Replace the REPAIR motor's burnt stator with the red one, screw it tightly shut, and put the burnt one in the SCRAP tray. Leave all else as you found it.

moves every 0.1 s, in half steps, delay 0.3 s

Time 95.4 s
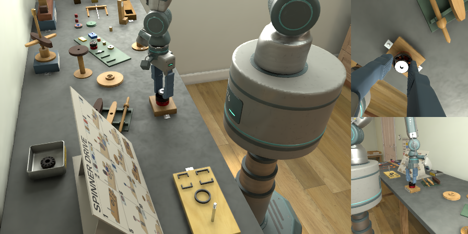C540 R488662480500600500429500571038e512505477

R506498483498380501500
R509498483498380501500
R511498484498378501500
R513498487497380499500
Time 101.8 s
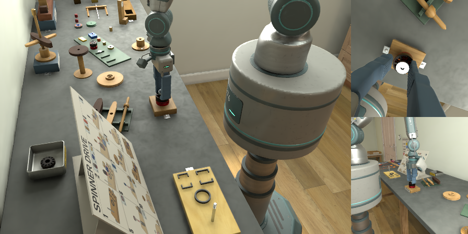C540 R489662481500600500459500591038e512506477

R494498485498382501500
R497496483498380501500
R501496483498378501500
R503498482498378501500
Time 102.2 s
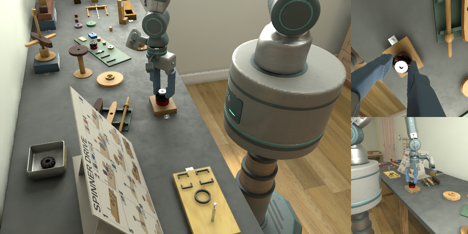C540 R487662479500600500411500545038e512506476

R509498483498380501500
R511498484498380501500
R513498487498380501500
R515498491500378500500
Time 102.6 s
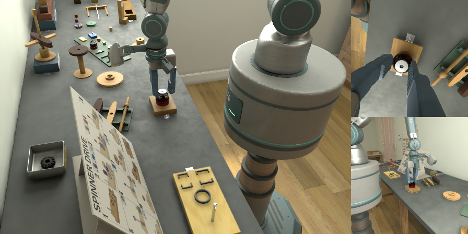C540 R487662476500600500408500461038e512506474

R518498494500378500500
R519498496499380498500
R519498500499380498500
R519498505497380499500
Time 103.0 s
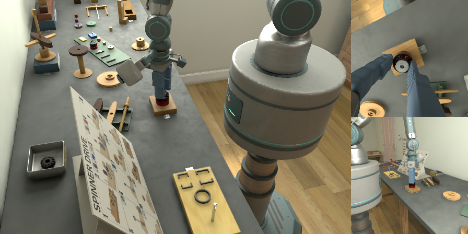C540 R489662474500600501470501405038e512505472

R518498508497378499500
R515498510500378500500
R512498512500378500500
R508498514500380500500
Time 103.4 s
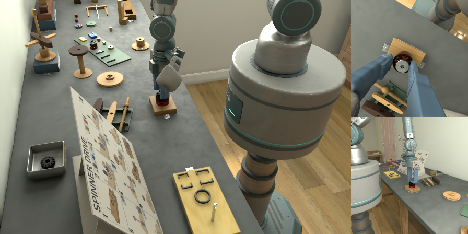C540 R493662474500600500552500414038e513505472

R506498518499380498500
R501498518500378500500
R498498515500378500500
R495498512500382500500
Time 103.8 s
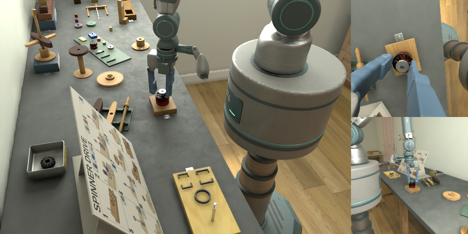C540 R495662477499600500599501484038e513504474

R493498511500390500500
R492498507500414500500
R495496503500442500462
R499496498500472500500
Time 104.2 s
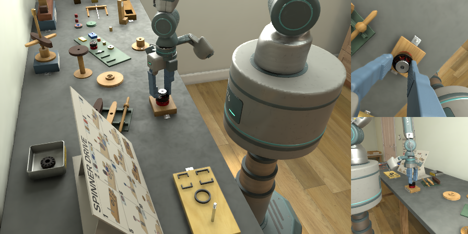C540 R494662480500600500578500563038e513505477

hold
R502498499501500502500
hold
hold
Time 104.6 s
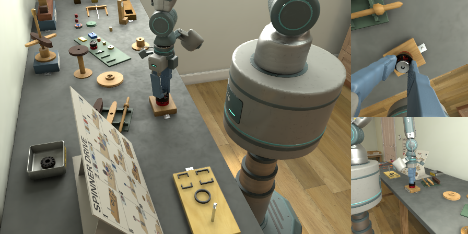C540 R492662480500600500550500587028e513505477

R504498500500518500500
R505498497500538500500
R509500495500570500500
R509500492500596500500
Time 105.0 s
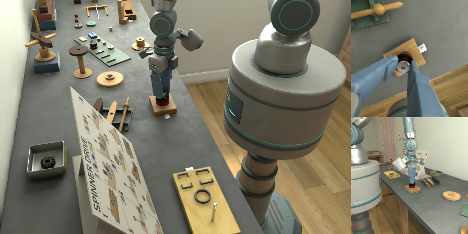C540 R492662480500600500551500586027e513505477

R507500489500614500500
R506500487500620500500
R501500486500622500500
R499500487500622500500
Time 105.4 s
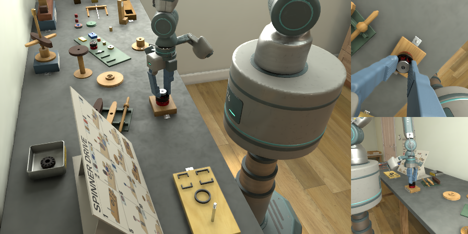C540 R494662479500600500588500548027e513504477

R496500486500622500500
R493500488500622500500
R491500489501622502500
R489500493501622502500
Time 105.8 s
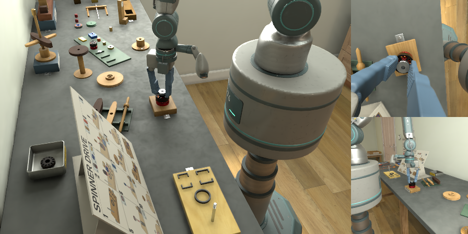C540 R494662476500600500593500464027e513504474

R487500494501622502500
R486500497501622502500
R487500501501622502500
R486500504503620501500
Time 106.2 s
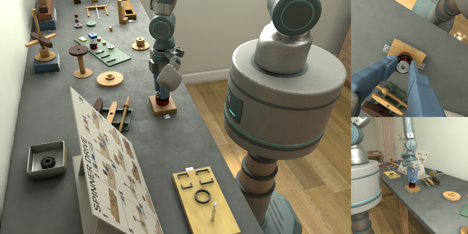C540 R492662474501600500534500406027e513505473

R488500507503620501500
R489500509503622501500
R491500512503622501500
R494500513504622500500
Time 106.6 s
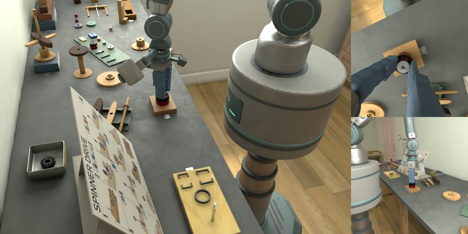C540 R489662474501600499451500413027e512505473

R497500514504622500500
R499500514503622498500
R504500514502622499500
R505500513502620499500
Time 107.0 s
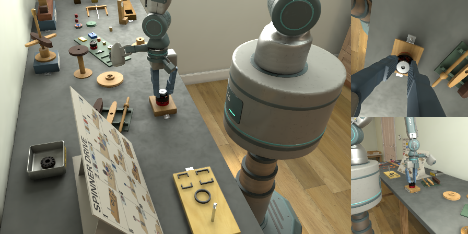C540 R487662477500600499402500481027e512506474

R509500511502618499500
R510500508503610498500
R509500507502586499500
R507500503502558499511
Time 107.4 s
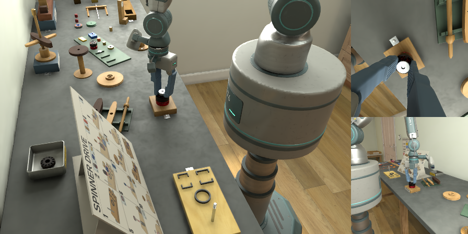C540 R488662479499600499421500562027e512506476

R503500501502530499500
hold
R502498499500500500500
R502498499500496500500
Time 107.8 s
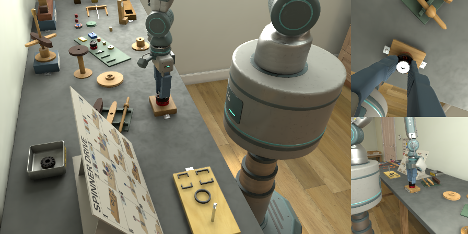C540 R489662481500600500465500594030e512505477

R500498500500482500500
R497496502500462500500
R493496497498430501500
R490496492498402501500
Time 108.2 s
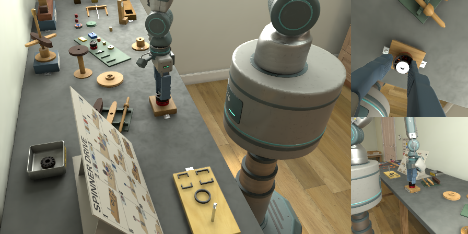C540 R489662481500600500465500594038e512506477

R492498486500384500500
R494498485500378500500
R497498483498376501500
R501498483498376501500
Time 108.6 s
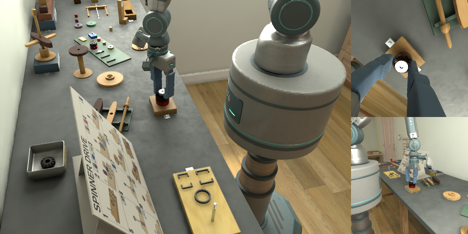C540 R487662480500600500421500562038e512506477

R506498483498378501500
R509498483498378501500
R510498485498378501500
R513498487498376501500
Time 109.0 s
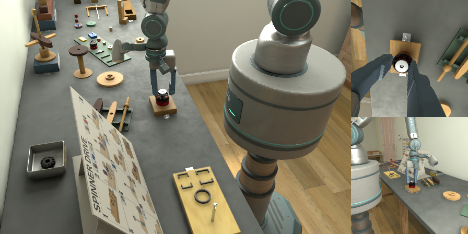C540 R487662477501600500402501479038e512506474

R517496490497378499500
R519496493499378498500
R520498498500378500500
R520500502498378501500
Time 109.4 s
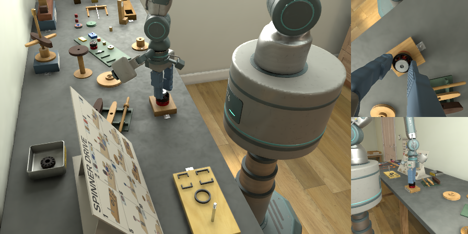C540 R489662474500600500454500411038e512506472

R517498506497380499500
R514498508499386498500
R510498508500412500500
R506498506500442500462
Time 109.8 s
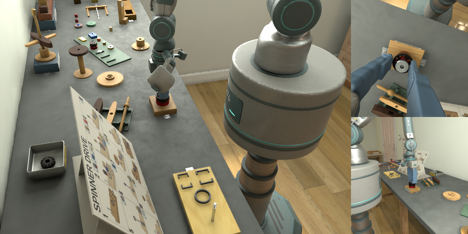C540 R492662474499600500537500407038e513505472

R502498503500472500500
R503498501
hold
R502498499500500500500
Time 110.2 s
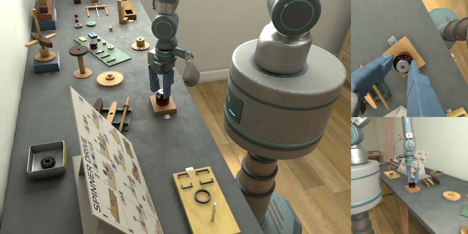C540 R494662475500600500581500441029e513504473

hold
hold
hold
R501498497500518500500
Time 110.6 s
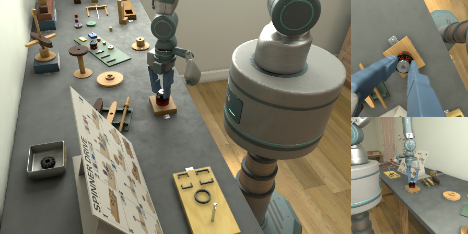C540 R493662475500600500582500443027e513504473

R500498496500540500500
R494498494502572499500
R491500493502600499500
R488500495501616502500
R486500497501622502500
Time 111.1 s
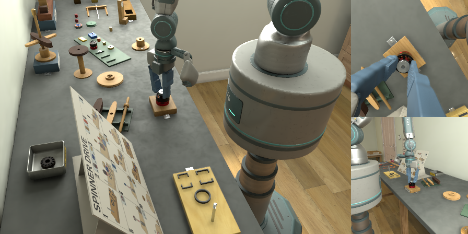C540 R493662475500600500574500432027e513505473

R487500501501622502500
R488500503502620503500
R489500504504604502500
R491500505503588501500
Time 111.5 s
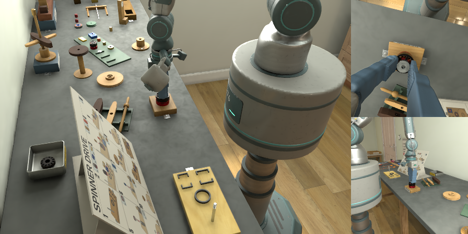C540 R491662474501600500507500400027e512505472

R494500506503578501500
R495498508503576501500
R495498508503574501500
R498498508503572501500
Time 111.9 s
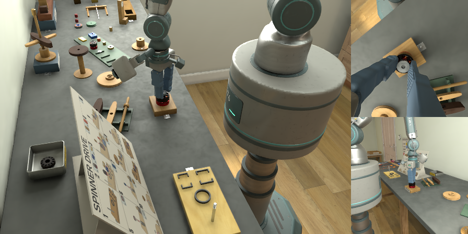C540 R489662475501600499437500422027e512506473

R500498507503562501500
R499498505502548499500
R499498503502528499500
hold
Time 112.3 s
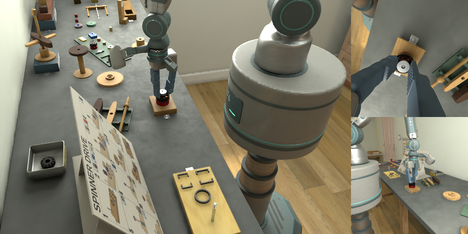C540 R488662476500600499407500464027e512506474

hold
hold
R502498499502498499511
hold
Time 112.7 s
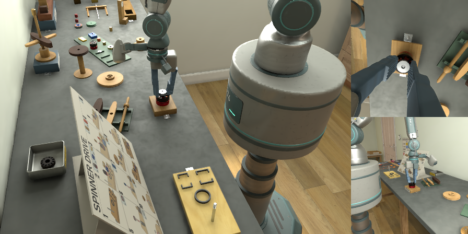C540 R487662477500600499401500487027e512506475

hold
hold
R502498499500500500500
hold
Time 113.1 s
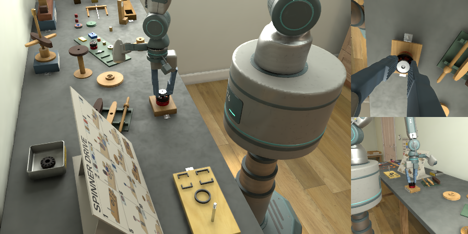C540 R487662477500600500401500486030e512506474

R502498499500492500500
R500496496500476500500
R499496491500450500500
R503496489500418500500
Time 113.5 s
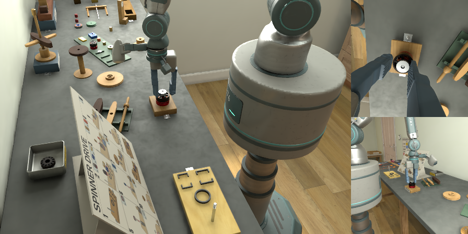C540 R487662477500600500401500486038e512506474

R509498488498396501500
R513498487498386501500
R516498488500382500500
R515498491500380500500
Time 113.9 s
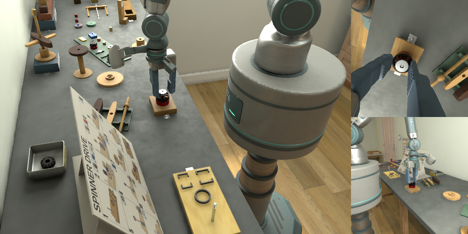C540 R487662476500600500411500454038e512506473

R516498495499380498500
R519498500499382498500
R518498503497382499500
R517498506497382499500
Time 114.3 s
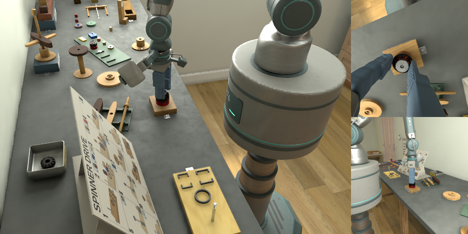C540 R489662473500600501474501403038e512505471

R515498510500380500500
R514498512500380500500
R510498513500380500500
R506498515499380498500
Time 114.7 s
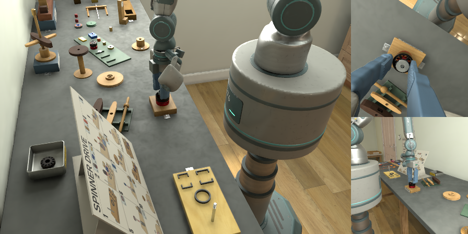C540 R492662474500600500546500411038e513505472

R505498516500382500500
R500498516500386500500
R497498511500404500500
R495498508500430500500
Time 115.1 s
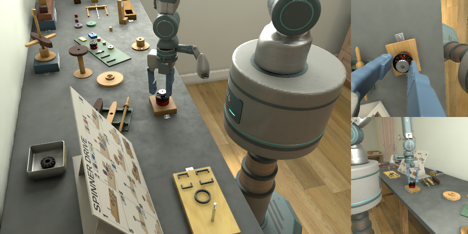C540 R495662477500600500599500486038e513504475

R498498504500460500462
R500496500500482500500
hold
hold
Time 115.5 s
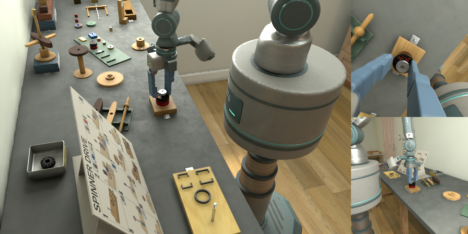C540 R494662479500600500586500552038e513505477

hold
hold
hold
hold
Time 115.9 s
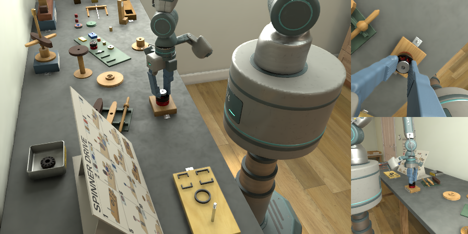C540 R493662480500600500581500558027e513505477

R505498497501518502500
R506498494501540502500
R507498491500572500500
R506498490500596500500
R503498486500614500500
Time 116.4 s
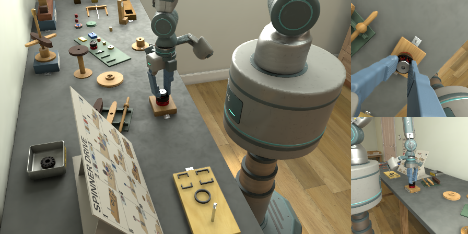C540 R494662479500600500586500552027e513505476

R501500486500620500500
R496500486500622500500
R495500487500620500500
R491500489501618502500
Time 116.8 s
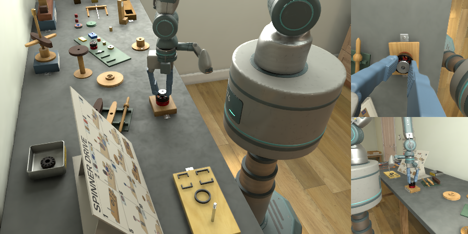C540 R494662477500600501599500485027e513504475

R490500492499614503500
R490498494499600503500
R491498496501584502500
R492498498501576502500
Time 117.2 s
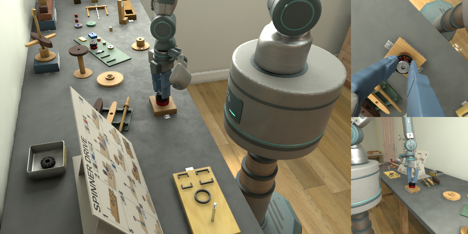C540 R493662475501600501555500416027e513505473

R493498500501572502500
R491498501501572502500
R492498502503570501500
R495498503503560501500
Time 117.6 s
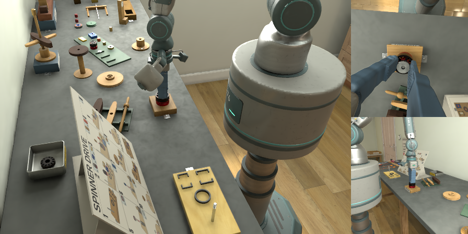C540 R491662474501600500503500400027e512505472

R495498503503546501500
R498498501503526501500
hold
hold
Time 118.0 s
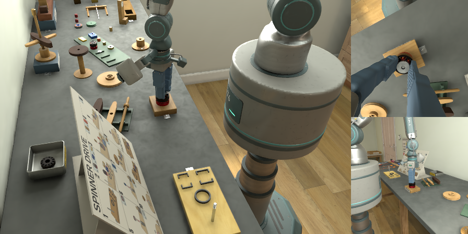C540 R489662474500600499453499412027e512505473

hold
R498498501502512499500
R497498502502528499500
R496498505502546499500
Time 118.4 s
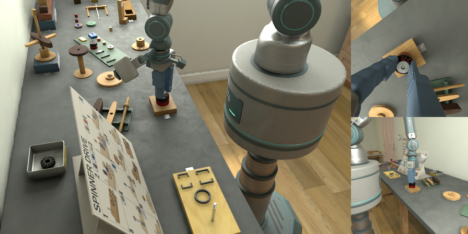C540 R489662474500600499447499415027e512505473

R496498505502556499500
R497498507502562499500
R497498507502566499500
R497498507502566499500
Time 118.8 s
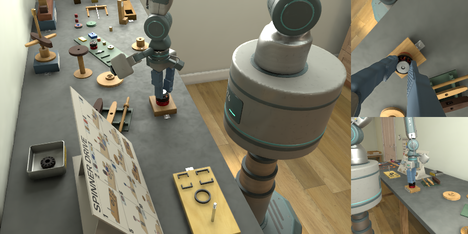C540 R489662475500600499429499430027e512506473

R498498508502564499500
R500498507503554498500
R499500505502540499500
R501498502502522499500
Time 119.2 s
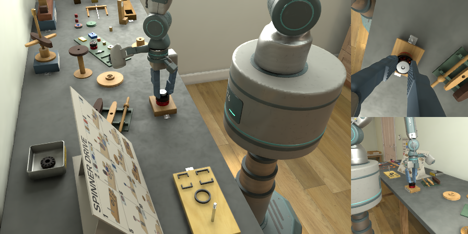C540 R488662476499600499406499467027e512506474

hold
R500498500500504500500
hold
hold
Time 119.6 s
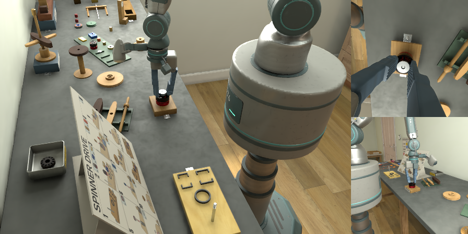C540 R487662477500600500401500489027e512506474

R501498502500512500500
R501498502500526500500
R501498506500542500500
R501498506499550498500
